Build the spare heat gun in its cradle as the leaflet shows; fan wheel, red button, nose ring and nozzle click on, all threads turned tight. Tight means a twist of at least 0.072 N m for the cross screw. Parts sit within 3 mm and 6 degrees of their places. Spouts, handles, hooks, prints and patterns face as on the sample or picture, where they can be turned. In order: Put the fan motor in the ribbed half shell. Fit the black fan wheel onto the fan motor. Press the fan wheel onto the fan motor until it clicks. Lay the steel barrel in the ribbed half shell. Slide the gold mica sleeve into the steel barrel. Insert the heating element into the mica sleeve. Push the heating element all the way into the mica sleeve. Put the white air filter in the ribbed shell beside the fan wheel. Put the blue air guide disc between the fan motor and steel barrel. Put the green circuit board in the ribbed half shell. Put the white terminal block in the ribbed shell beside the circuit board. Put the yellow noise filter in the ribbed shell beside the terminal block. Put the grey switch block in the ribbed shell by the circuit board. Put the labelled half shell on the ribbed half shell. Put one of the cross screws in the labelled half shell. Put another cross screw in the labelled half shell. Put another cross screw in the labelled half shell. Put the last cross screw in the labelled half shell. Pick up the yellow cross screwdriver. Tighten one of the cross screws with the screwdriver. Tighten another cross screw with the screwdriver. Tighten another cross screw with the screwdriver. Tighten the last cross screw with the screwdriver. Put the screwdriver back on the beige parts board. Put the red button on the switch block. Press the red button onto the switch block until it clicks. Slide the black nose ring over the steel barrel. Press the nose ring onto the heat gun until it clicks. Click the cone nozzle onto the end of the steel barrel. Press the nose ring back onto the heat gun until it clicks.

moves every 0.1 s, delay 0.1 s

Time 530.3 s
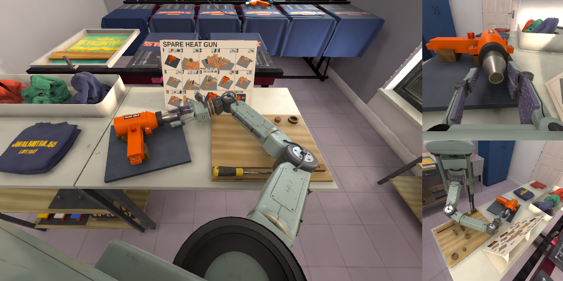C550 R462620381404517478477500597053e561605314 E520550

hold
hold
R499500500500499499523
R497499500
R495498499500499499500
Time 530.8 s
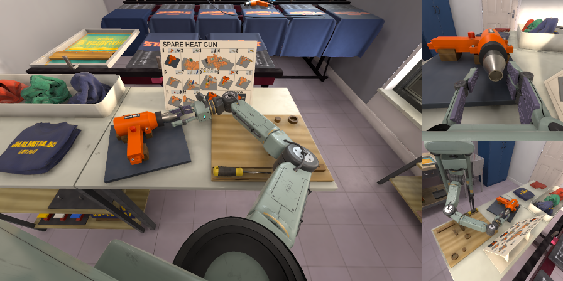C550 R463620381404518477477500597053e561604314 E520550

R493496499500498498500
R491495499500497498500
R490495499501497498500
R489496498501498498500
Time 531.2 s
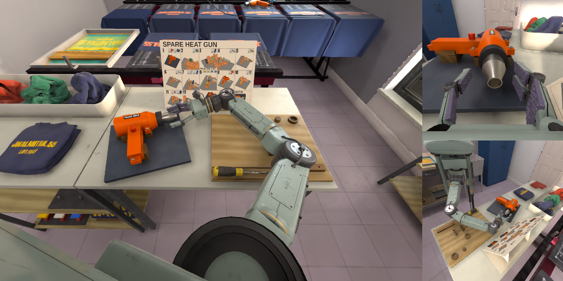C550 R460619381405520474474500597076e559602316 E520550

R488496498500498498500
R486498497
R486499496
R490500496
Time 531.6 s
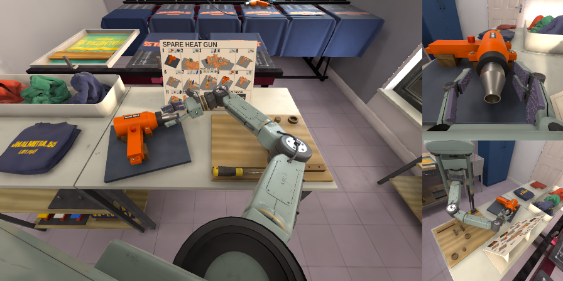C550 R454617380407523472471501596076e557600319 E520550

R494500498
hold
R499500500
hold
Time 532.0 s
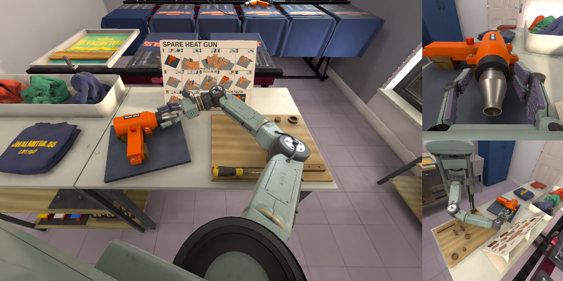C550 R451617379407522472471501596076e556601319 E520550

R500500500500500500481
hold
hold
hold
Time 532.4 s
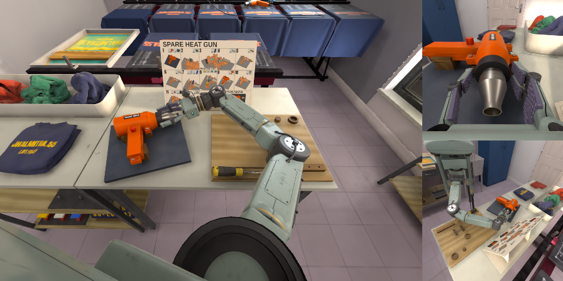C550 R451617379407522472471501596064e556601319 E520550

hold
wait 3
R501500500
R502500500
R503500501
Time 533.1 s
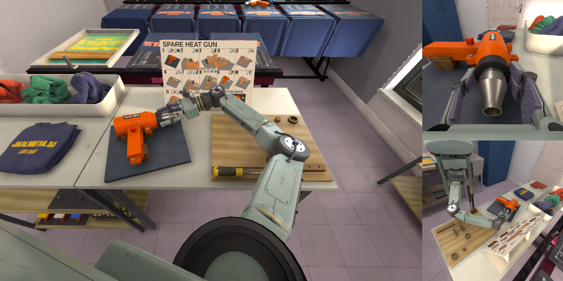C550 R451617379407522472471501596060e556601319 E520550

R503500501
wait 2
R500500500
R498500499
R496500499
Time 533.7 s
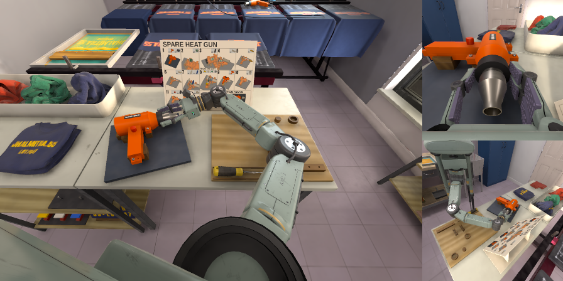C550 R452617379407522472471501596060e556601319 E520550

R496500499500500500514
hold
hold
hold
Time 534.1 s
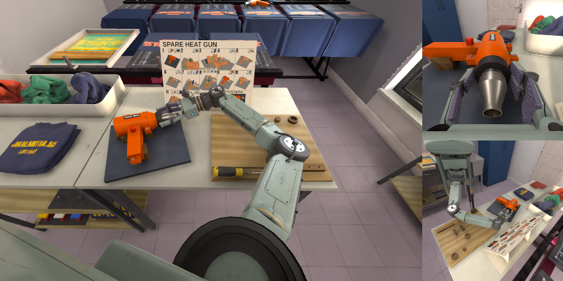C550 R451617379407522472471501596064e556601319 E520550

hold
hold
R503500500
R506500502e503494500
R513500504e504495499
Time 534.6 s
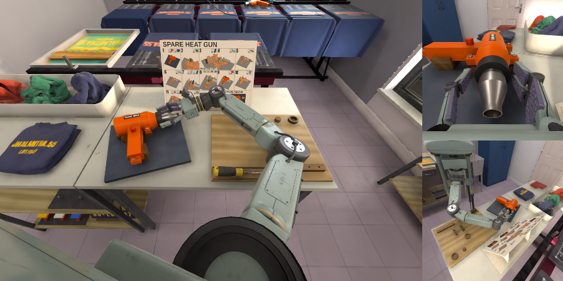C550 R451617379407522472471501596074e556601319 E520550

R518499505
R523499507
R527498508
R528492508
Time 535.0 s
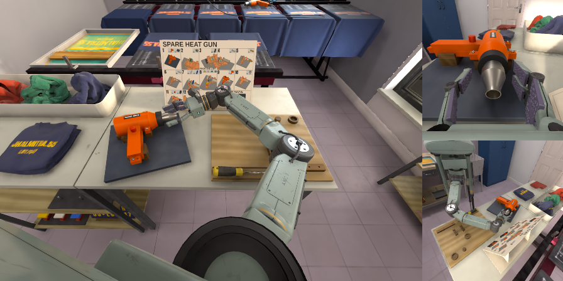C550 R457617380407522472471501596074e558599318 E520550

R526486508500500499506
R525479508
R525472508
R521472507
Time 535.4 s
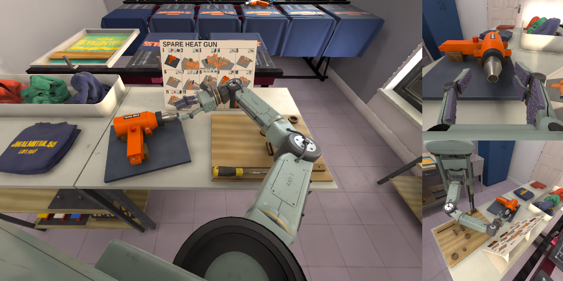C550 R470611384407523472472501596080e561596317 E520550

R516475505
R511483503
R507489502
R503495501
